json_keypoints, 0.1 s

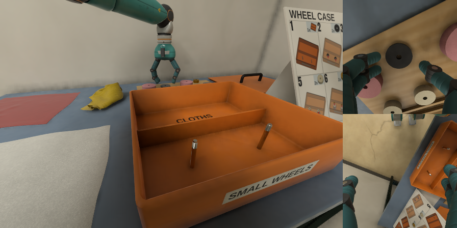R 293 -83 343, 0 0 -100, 0 100 0, 126, tips 0 -75 146, 12 74 147, -12 74 147. L 567 498 41, 0 0 -100, 56 -83 0, 58, tips 0 38 145, 12 -36 146, -12 -37 146. Base. Head 45 30. Camera 172 64 197, 61 61 -50, 71 -71 0
{"right": {"points": [293.2, -82.6, 462.7, 293.0, -155.7, 342.8, 293.2, -9.6, 342.6], "thumb": [0.0, -74.9, 145.6], "index": [11.5, 73.6, 146.7], "middle": [-11.5, 73.6, 146.7]}, "left": {"points": [567.6, 498.9, 161.0, 589.3, 466.3, 41.1, 545.4, 530.5, 40.9], "thumb": [0.0, 38.3, 145.4], "index": [11.5, -36.4, 146.3], "middle": [-11.5, -36.6, 146.4]}, "base": [0.0, 0.0, 0.000], "head": [0.786, 0.523]}

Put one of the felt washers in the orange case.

{"right": {"points": [293.3, -82.6, 462.7, 293.1, -155.8, 342.7, 293.3, -9.7, 342.6]}, "left": {"points": [567.5, 499.0, 159.6, 589.3, 466.1, 39.6, 545.0, 530.8, 39.5], "thumb": [0.0, 39.2, 145.7], "index": [11.5, -36.0, 146.4], "middle": [-11.5, -36.3, 146.5]}, "base": [0.0, 0.1, 0.000]}
